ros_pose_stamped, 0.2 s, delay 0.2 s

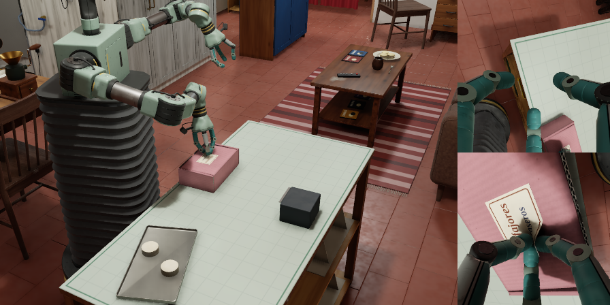R 466 -42 90, 21 -19 -96, -34 91 -25, 2, tips 0 -10 147, 6 6 147, -9 1 147. L 475 344 335, 45 13 -88, 89 -4 45, 50, tips 0 33 146, 29 -16 147, -29 -17 147. Base. Camera 875 -1741 1097, -16 85 -50, 98 18 -1
right_pose: {position: {x: 0.4658, y: -0.0422, z: 0.0899}, orientation: {x: -0.186, y: 0.972, z: -0.114, w: 0.087}}
right_gripper: {position: 0.0023}
right_thumb: {thumb_x: 0.0000, thumb_y: -0.0102, thumb_z: 0.1465}
right_index: {index_x: 0.0057, index_y: 0.0064, index_z: 0.1465}
right_middle: {middle_x: -0.0087, middle_y: 0.0012, middle_z: 0.1466}
left_pose: {position: {x: 0.4754, y: 0.3439, z: 0.3346}, orientation: {x: 0.688, y: 0.685, z: 0.213, w: 0.114}}
left_gripper: {position: 0.0504}
left_thumb: {thumb_x: 0.0000, thumb_y: 0.0332, thumb_z: 0.1463}
left_index: {index_x: 0.0287, index_y: -0.0165, index_z: 0.1468}
left_middle: {middle_x: -0.0289, middle_y: -0.0165, middle_z: 0.1468}
base: {forward: 0.0000, left: 0.0000, turn_left: 0.000}

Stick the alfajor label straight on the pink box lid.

right_pose: {position: {x: 0.4699, y: -0.0439, z: 0.0893}, orientation: {x: -0.135, y: 0.991, z: 0.005, w: -0.028}}
right_gripper: {position: 0.0149}
right_thumb: {thumb_x: 0.0000, thumb_y: -0.0141, thumb_z: 0.1465}
right_index: {index_x: 0.0156, index_y: 0.0084, index_z: 0.1467}
right_middle: {middle_x: -0.0130, middle_y: 0.0065, middle_z: 0.1465}
left_pose: {position: {x: 0.4754, y: 0.3436, z: 0.3346}, orientation: {x: 0.688, y: 0.685, z: 0.213, w: 0.113}}
left_gripper: {position: 0.0506}
left_thumb: {thumb_x: 0.0000, thumb_y: 0.0325, thumb_z: 0.1464}
left_index: {index_x: 0.0284, index_y: -0.0169, index_z: 0.1467}
left_middle: {middle_x: -0.0290, middle_y: -0.0165, middle_z: 0.1468}
